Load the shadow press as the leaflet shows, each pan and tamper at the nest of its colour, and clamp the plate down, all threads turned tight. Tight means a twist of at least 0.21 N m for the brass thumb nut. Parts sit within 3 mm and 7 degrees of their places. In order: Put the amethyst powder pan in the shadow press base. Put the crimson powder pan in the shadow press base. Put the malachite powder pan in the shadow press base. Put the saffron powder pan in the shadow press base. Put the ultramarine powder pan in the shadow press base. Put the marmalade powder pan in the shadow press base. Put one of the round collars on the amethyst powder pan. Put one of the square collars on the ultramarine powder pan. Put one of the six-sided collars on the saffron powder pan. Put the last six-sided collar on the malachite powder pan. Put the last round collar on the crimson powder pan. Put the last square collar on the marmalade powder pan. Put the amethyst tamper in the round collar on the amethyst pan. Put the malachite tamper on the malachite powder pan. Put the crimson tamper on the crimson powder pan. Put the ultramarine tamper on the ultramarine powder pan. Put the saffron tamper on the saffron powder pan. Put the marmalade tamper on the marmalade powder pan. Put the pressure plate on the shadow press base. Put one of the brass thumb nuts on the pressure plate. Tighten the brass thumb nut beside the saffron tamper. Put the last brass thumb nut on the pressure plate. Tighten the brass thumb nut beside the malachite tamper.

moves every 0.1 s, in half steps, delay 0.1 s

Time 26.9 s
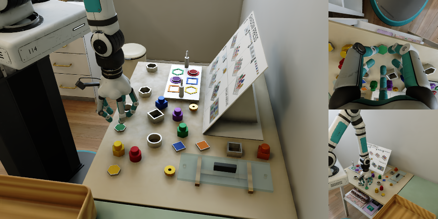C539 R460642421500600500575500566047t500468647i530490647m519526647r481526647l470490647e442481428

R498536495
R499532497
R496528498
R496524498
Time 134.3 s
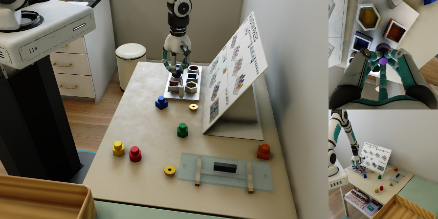C539 R510642490498600499420499559020t500484646i516496646m511516647r489514646l484494646e456496471

R498508499
hold
R496502498
hold
hold
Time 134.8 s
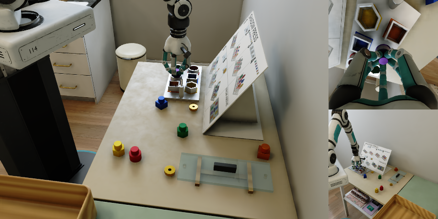C539 R510643490498600500420498559020t500484646i516495646m511516647r489514646l484494646e457496471

R498500499t500510495i488504493m492485491r508491494l512503494
R498498499t500503498i496501498m497495497r503497498l504501498
R498496499t500499500i501500500m500501500r499500500l499500500
Rm500501500r499500500
R496494498t500499500m501501500r499500500l499500500
R498490499t500499500i500500499m501501500r499501500
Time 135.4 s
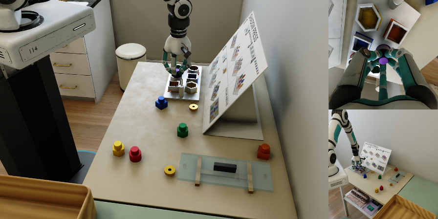C539 R510643490498600499420499559023t500482646i518495646m511517647r488516647l482494646e457496471

R498478499t500497500i502499500m502503500r499502500l497499500
R497464496t500493500i507497500m504505500r497506500l494498500
R498448487m503504499
R499440472r498504500
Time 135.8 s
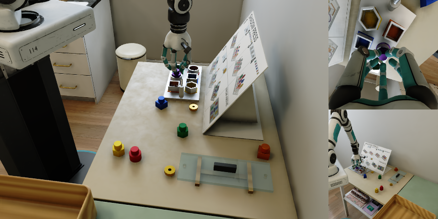C539 R510637489498600499420499559030t500477646i521494646m513520647r486519646l479493646e455493470

R498452449500502500500
R500468428500504500500m501500500
R500484411500504500500l499500500
R500494402500504500500
